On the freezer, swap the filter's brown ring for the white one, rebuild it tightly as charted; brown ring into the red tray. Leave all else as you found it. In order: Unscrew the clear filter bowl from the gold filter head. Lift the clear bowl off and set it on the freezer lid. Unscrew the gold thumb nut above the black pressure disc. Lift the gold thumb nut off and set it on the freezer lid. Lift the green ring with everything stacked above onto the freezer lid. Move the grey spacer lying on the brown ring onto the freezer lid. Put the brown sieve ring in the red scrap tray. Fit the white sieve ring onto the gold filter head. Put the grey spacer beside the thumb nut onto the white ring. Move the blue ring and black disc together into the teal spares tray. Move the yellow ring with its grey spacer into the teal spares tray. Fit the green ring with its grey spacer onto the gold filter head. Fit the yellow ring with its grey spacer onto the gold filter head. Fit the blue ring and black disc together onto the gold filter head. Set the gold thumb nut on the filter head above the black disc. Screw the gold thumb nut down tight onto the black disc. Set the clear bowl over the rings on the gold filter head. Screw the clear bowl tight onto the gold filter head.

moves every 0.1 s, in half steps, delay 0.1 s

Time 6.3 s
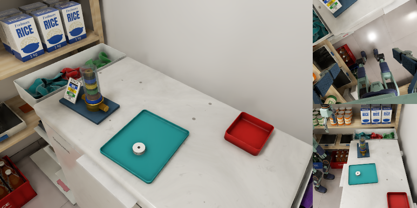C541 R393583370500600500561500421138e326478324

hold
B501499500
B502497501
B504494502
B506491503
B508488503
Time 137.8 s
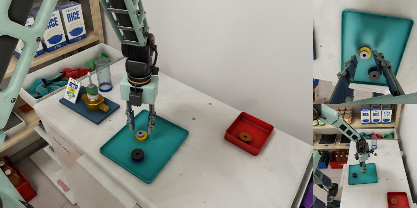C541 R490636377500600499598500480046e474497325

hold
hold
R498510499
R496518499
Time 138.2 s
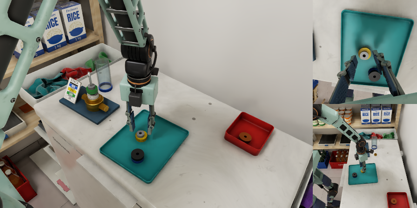C541 R490636377501600500598499479046e474497325

R496524499
R498522499
R500512500
R500504500
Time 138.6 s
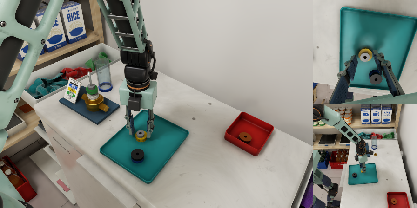C541 R489641377501600500598499480046e475499328

hold
R500500500498500499467
hold
hold
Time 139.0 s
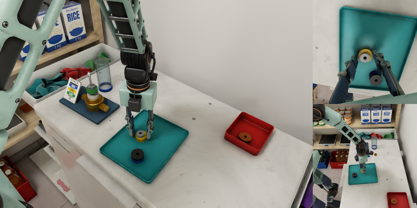C541 R489641377501600499598499480040e475499328

hold
hold
hold
hold
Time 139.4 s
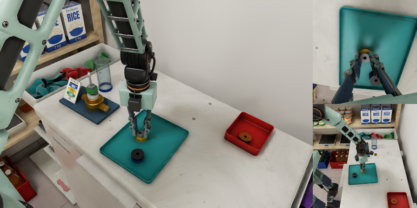C541 R489641377501600499598499480023e475499328

hold
R500498500
hold
R502498501
R503500503
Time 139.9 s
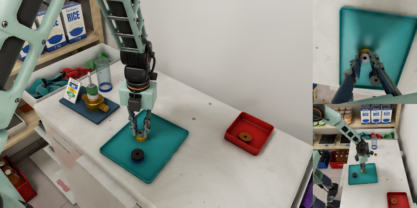C541 R489641377501600499598499480023e475499328

hold
R502502501
hold
hold
hold
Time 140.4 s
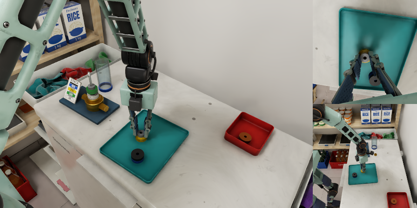C541 R490641377501600499598499480023e475499328

R498500499500500500528
hold
R500500500
hold
